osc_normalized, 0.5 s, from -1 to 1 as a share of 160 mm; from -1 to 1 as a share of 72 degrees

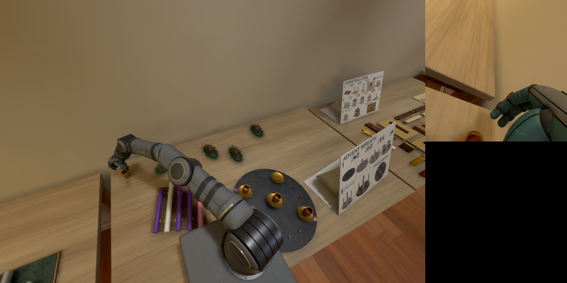R 590 385 78, 0 0 -100, 48 88 0, 47, tips 13 10 104, 18 69 105, 3 69 105. Base. Head -22 48. Camera 13 130 766, 62 -25 -74, -37 -93 0

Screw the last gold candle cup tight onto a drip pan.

[-0.003, -0.010, -0.208, 0.000, 0.000, 0.000, 0.02, -0.001, 0.042, 0.000, 0.000, -0.039, 0.000, 0.006, -0.032, 0.000, 0.000, 0.000, 0.000, 0.000, 0.000]
